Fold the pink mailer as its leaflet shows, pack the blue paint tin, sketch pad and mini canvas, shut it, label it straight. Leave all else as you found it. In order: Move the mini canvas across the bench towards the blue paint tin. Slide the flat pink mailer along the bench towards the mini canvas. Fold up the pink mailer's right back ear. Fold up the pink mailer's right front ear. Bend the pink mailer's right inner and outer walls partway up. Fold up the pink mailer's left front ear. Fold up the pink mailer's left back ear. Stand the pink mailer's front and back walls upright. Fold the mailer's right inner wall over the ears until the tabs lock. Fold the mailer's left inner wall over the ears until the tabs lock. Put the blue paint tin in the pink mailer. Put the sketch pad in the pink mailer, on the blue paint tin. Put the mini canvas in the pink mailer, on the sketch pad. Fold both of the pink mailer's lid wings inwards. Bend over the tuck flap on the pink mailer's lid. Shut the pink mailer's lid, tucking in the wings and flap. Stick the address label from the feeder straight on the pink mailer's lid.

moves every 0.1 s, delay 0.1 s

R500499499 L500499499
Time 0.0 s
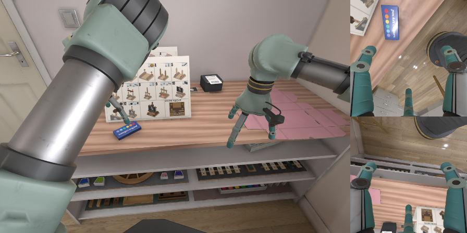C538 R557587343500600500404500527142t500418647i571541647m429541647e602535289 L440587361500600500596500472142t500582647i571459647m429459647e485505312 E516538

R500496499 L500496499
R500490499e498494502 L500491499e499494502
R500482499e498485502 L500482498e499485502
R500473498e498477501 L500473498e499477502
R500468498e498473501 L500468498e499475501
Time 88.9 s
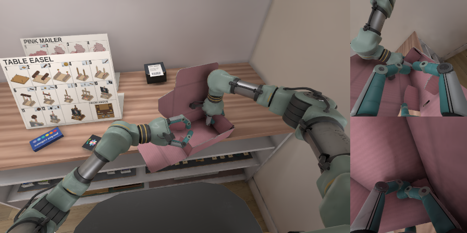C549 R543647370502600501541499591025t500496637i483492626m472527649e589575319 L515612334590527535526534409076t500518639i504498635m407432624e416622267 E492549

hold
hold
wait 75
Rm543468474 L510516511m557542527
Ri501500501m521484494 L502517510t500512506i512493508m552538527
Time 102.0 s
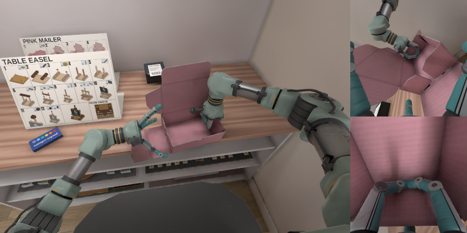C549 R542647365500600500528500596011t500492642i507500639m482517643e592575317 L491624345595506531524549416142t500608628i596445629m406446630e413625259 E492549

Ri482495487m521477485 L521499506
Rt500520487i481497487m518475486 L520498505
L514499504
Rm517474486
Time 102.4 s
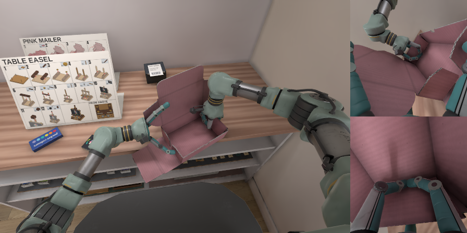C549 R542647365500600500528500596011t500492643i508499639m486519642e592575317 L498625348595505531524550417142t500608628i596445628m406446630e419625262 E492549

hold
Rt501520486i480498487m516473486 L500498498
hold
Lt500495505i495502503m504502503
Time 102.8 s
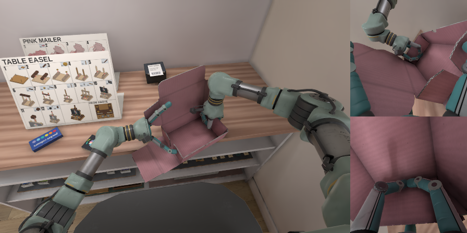C549 R542647365500600500528500596011t500492643i508499639m485518642e592575317 L499625348595506531524550417142t500608628i596445628m406446630e420625263 E492549

Rt501520486i480499487m516472486 L499499499t500487511i488507508m512506508
L498499498i489506508m511506509
Rt501520486m515471486 L497499498t500488509i489506508m510506508
Rt501520486m516471485 L496499498t500495503i496502503m504502503
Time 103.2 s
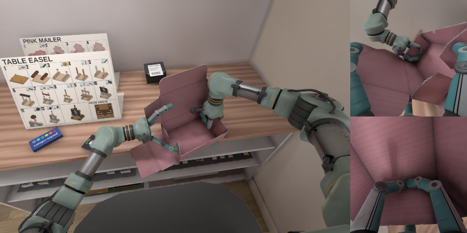C549 R542647365500600500528500596011t500492643i508499639m484517643e592575317 L498625348595506531524550417142t500597637i586450636m416451637e420625263 E492549

Rt501520486i480499487 L496500498t500497503i495503504m504502503
Rt501521486 L497502498t500499500i497502502m506503503
Rt501521486m516471485 L497504498t500494503i490506506m513507507
Rt502521486 L498504498t500487505i482510508m519511508
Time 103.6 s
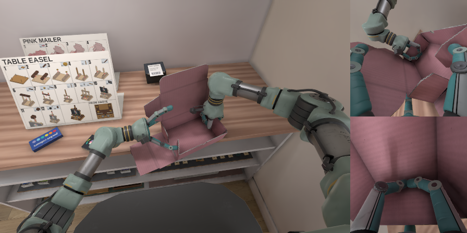C549 R542647365500600500528500596010t500492643i507499639m484517643e592575317 L497626348595506531524550417142t500592640i580454640m422455641e420625262 E492549

Rt502521485m516470484 L498502498t500489505i485509507m514509506
Rt502521485i480500486 Lt500505498i506497497m491495495
Rt502521485i480500487 Lt500511495
Rt502521485 Lt500513494m486492493
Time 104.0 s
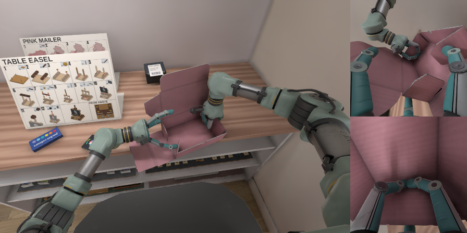C549 R542647365500600500528500596010t500491643i507500639m483516643e592575317 L497627348595506531524550417142t500586643i571459645m430460646e420626262 E492549

Rt502521485m516470484
Rt502521485 Lt500504498m498499499
Rt502521485
Rt502521485 Lt500499500
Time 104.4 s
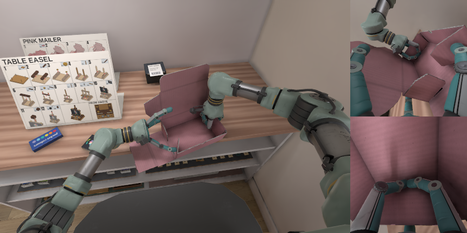C549 R542647365500600500528500596010t500491643i507500639m483516643e592575317 L497627348595506531524550417142t500596638i579454641m421454641e420626262 E492549

Rt502521485
Rt502521485i480501487m515469484 Lt500500499i503498498m497499498
R499500499t502521485 L495498496t500510491i510494492m490494492
R499501499t502521485 L489499492t500517484i516491488m484491488
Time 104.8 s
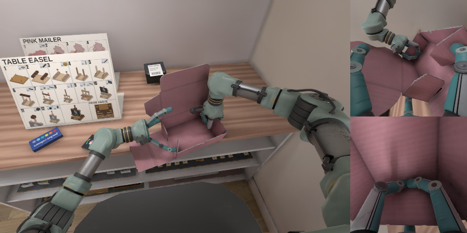C549 R542647365500600500528500596010t500492643i507500639m483516643e592575317 L497627348595506531524550417142t500596638i580454640m419454640e420626262 E492549

R499502499t502521485 L484499488t500518483
R500502499t502521485 L484499487501499499500
Rt500519487i485493488m528483482 L491499488500497499500t500504497
L499500489500494500500t500502499
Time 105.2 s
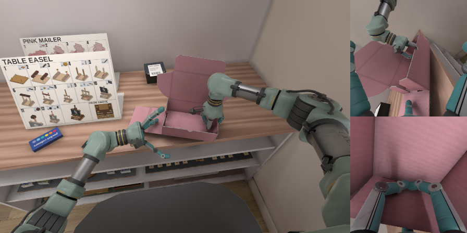C549 R542648365500600500528500596011t500494641i502505638m471507644e592576317 L492627344595505532525550417142t500608627i595446629m405445629e416626258 E492549

R500499498 L506500489500492500500
L508500489500491500500t500501499
L506499492500493500500
hold
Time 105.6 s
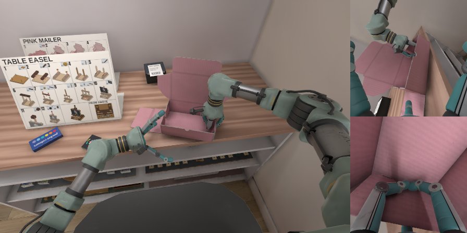C549 R542648365500600500528500596010t500495641i502505638m472507644e592576317 L493627341591505541533550420142t500608627i595446629m405445629e416629251 E492549

hold
L500499499
hold
Rt500516489i489490489m534488481
R500499499500499501500t500510493i493493494m530490486
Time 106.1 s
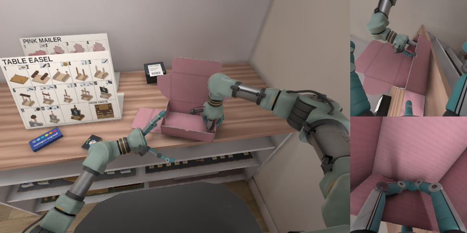C549 R542648365500600500528500596010t500495641i502505638m472507644e592576317 L494627341590506542534550420142t500608627i595446629m405445629e416630249 E492549

R500498499500498501500t500494501i507500503m517497496
R500498499500497501500t500480505i519508508m505504502
R499497499500497500500t500478505i521510509m502506503
R500498499500497500500t500480504i516509506m502507502
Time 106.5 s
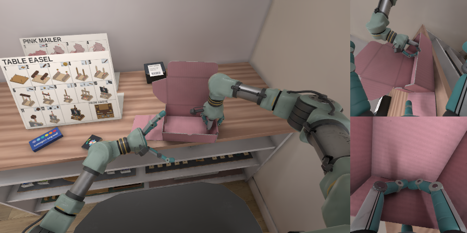C549 R542648365499600500527500596017t500488643i508505640m473507645e592576317 L494627341590506542534550420142t500608627i595446629m405445629e416630249 E492549

R500498499500497500500t500489502i510507503m502505501
Rt500498500i507505501m502504500
Rt500502500i505505501m502503500
Ri503504501
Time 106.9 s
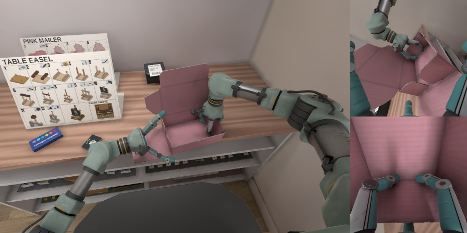C549 R542647365499600500523500597043t500469647i525513646m476515647e592576317 L494627341590506542534550420142t500608627i595446629m405445629e416630250 E492549

Rt500502499i498500500m503497499
Rt500505498i492496497m507493497
Rt500506497i489494496m509492496
Rt500505498i491495497m508494497 L497499504500502500500
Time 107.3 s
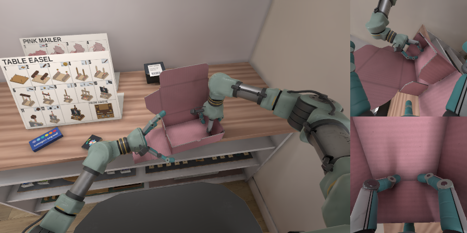C549 R542647365499600500523500597041t500472646i526514646m477515647e592576317 L494627341590506542534550420142t500608627i595446629m405445629e416630249 E492549

Rt500503499i494497499m505496498 L494498510500506500500
Rt500501500i497499500m503499499 L492497515501508500500
Rt500500501i499501501m502500500 L492497516501509500500
Rt500499501i500501500m501500500 L498497513500507500500
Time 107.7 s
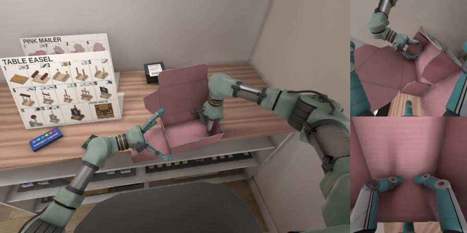C549 R542648365499600500523500597032t500475645i521511645m480511645e592576317 L492627344593506537530550419142t500608627i595446629m405445629e416628255 E492549

Ri500501500m501500500 L505497508
Rt500499500i500501500m500499500 L512498504
Rt500499500i501502500m500500499 L515499503
Rm500501500 L517498504
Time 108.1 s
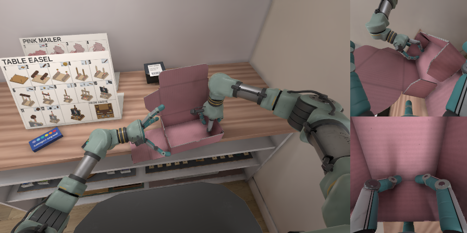C549 R542648365499600500523500597035t500474646i522512646m479512646e592576317 L493627347595505531525550417142t500608627i595446629m405445629e417625261 E492549

Rt500499501 L517498504
Rm501500500 L512499503
hold
Rt500499500
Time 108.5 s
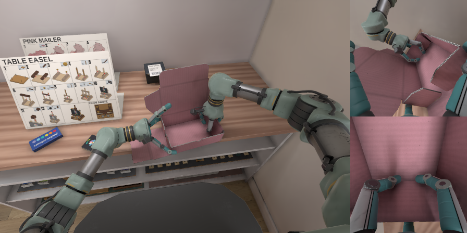C549 R542648365499600500523500597037t500473646i523512646m477514647e592576317 L499627349595506532525550417142t500608627i595446629m404445629e421626263 E492549

hold
Ri501501501
Lt500497503i497501502
R500498498500499500500 L500499498t500489510i489506508
R501497497 L499499497t500488510i488506508
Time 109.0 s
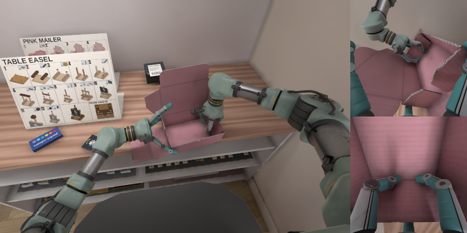C549 R542647365499600500523500597039t500472646i524513646m477514647e592576317 L499627349595506532525550417142t500607629i593446630m404445628e421626263 E492549

L497498498500501499500t500501498i489506508
R500498498500501500500m502498499 L495498501500502499500t500496502i500501500m504502504
R500498499500503500500 L495498505501503499500t500487507i488508507m517510513
R500498500500505500500 L496498507501504500500t500473513i472516511m530517519
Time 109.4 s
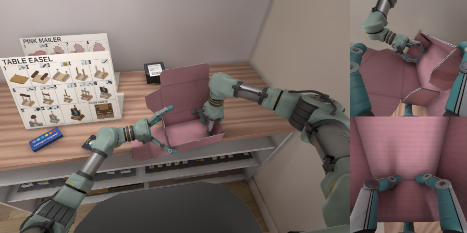C549 R542647365499600500523500597040t500472646i524513647m476514647e593576317 L498627349595505530524550416142t500602632i583452637m405445629e421625264 E492549

R499498500500505500500 L497498507500504500500t500470512i464521511m535521519
R499498499500504500500 L498498505500504500500i470517507m529519514
Rt500501500i499500500m505497499 L499498503500503500500t500470511i476514504m531524511
Lt500478510i495502503m519521510
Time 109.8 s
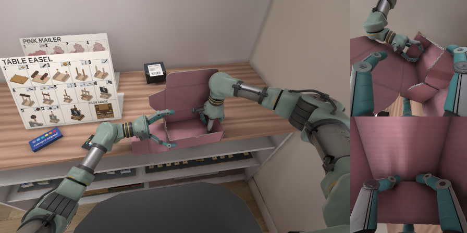C549 R542647365499600500528500596041t500472646i524513647m474515647e593575317 L497627352597505525519549415142t500589640i549472649m421447639e421623268 E492549

Ri498499499 L500498500t501485507i512493500m508516506
Lt501490505i522487497m502515504
Ri499500500 Lt501492504i521488495m499513503
R499499499t500501500i499499500m506495498 Lt501494503i517490495m500509503
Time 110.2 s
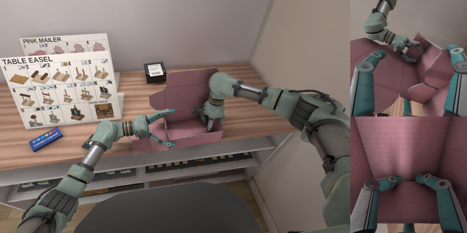C549 R542647365499600500529500596040t500473646i523513646m474517648e593575317 L497627352597506523518549415142t500590642i558466650m418448637e421622269 E492549

R503499501t500509497i488493495m516489493 Lt501494503i512493495m502507503
R507499504t500519491i476486486m528482484 Lt501494503i509495496m503505503
R509499505t500527485i468482477m537477474 Li506497497
R506498503t500520488i476487482m531481477 Lt500495503i504498498
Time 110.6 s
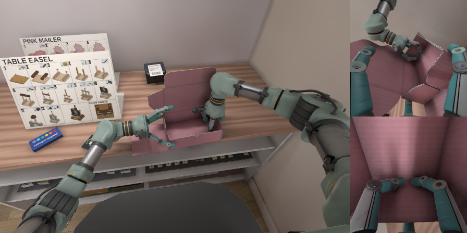C549 R545647367500600500529500596013t500486641i510505640m484510643e593575317 L497627352597506524518549415142t500592641i573458644m415450636e421622269 E492549

Rt500513494i482492488m528484480 Li503498499m504504503
R500497499i482493490m527485481
Ri482494489 Lt500495502
R500498499i481494488m528485480 Li501500499
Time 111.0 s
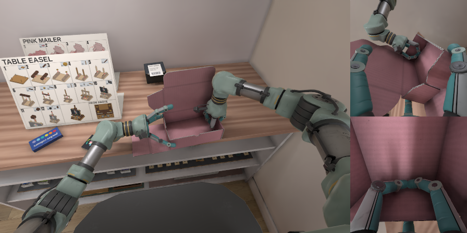C549 R546647367500600500529500596004t500491640i506501638m487507643e593575316 L497627352597506524518549415142t500592641i576456643m415450636e421622269 E492549

R500498499t500513492i481494487m528485479
R501498499
R501497499 Lt500494503i497501502m507505505
Rt500513491i481494486 Lt500491504i493504504m510508507
R501497499 Lt500490504i491505504m511509507
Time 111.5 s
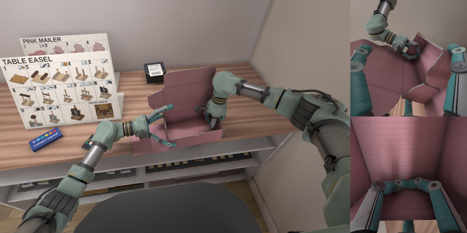C549 R546647367499600500529500596004t500491641i506501639m487507643e594575316 L497627352597505524518550415142t500591641i577456642m415450636e421622269 E492549

R501497498 Lt500492504i495503502m509508506
Lt500494503i500500499m507508505
R500497498 Lt500496502i504498498m505507504
R498498498 Li505497498m504506503
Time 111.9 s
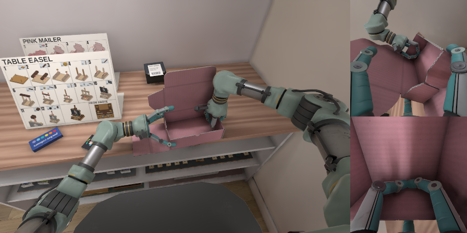C549 R546647367499600500529500596004t500491641i506501639m487507643e594575316 L497627352597505524519549415142t500591642i570460646m417449637e422622269 E492549

Ri480495486 Li504497498m503506503
Lt500495503i503498499m502505503
Li502499499
Lm504505504
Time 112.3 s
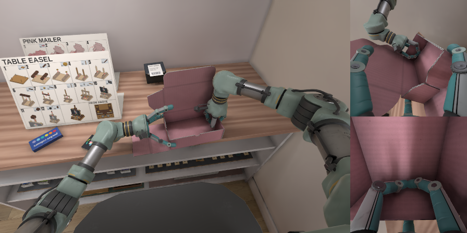C549 R546646367499600500529500596004t500491640i506501639m487507643e594575316 L497627352597505524518549415142t500591641i574457644m416450636e422622269 E492549

hold
Lt500495502m504504503
Lt500496502i501500500m503503503
R499500499 L499499499t500499501m501501501
R499501499i479496486 L499500499t500501500m499500500
R499501499 L497501498t500502499i501499499m499499499
